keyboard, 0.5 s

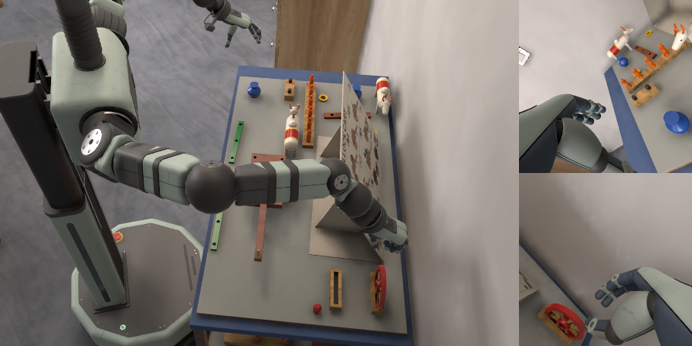R 287 960 567, -1 100 0, 100 1 -9, 24, tips 12 21 104, 20 57 105, 5 58 105, -9 34 56. L -36 987 1310, 8 100 1, -99 8 -15, 81, tips 13 10 103, 18 -89 104, 3 -90 105, -11 -90 102. Base. Camera 1171, 1 78 62, 100 -2 0

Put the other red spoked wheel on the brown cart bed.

R> d15 f69 s22 e1
